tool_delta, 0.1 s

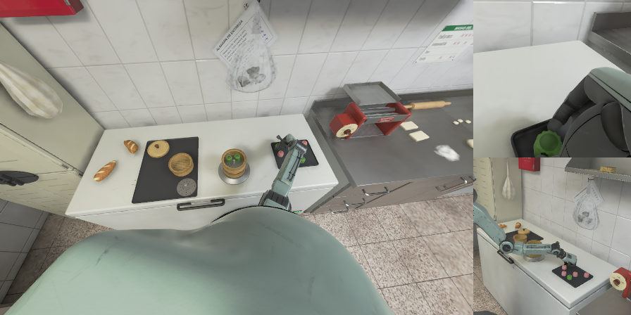R 279 816 650, -37 88 29, 62 0 79, 19, tips 20 30 148, 20 84 150, 8 53 89, -13 48 79. Base. Head 26 56. Camera 847, 0 83 56, 100 0 0

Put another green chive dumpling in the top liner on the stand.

R500500500500500500495t500503500i500495500m500499500r500500500 B500500500
